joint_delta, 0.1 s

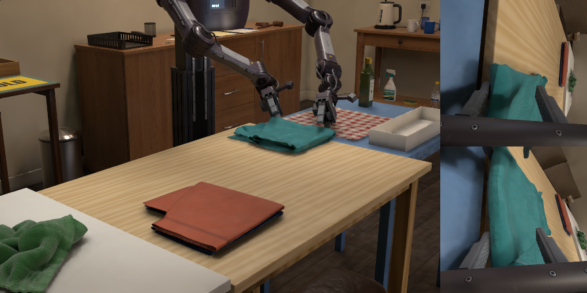R joints 53 3 -110 77 -25 -100 84, 485 0 39, 84 -38 -39, 15 -52 84, 64. L joints 54 28 -89 59 -5 10 139, 670 49 39, 57 -65 -51, 15 -53 84, 64. Torso joints 777. Base. Camera 2079 -1278 582, -80 52 -30, 55 84 -1

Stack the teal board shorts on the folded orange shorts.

R502505504507499496498500 L502502502505497497501500 B500500500
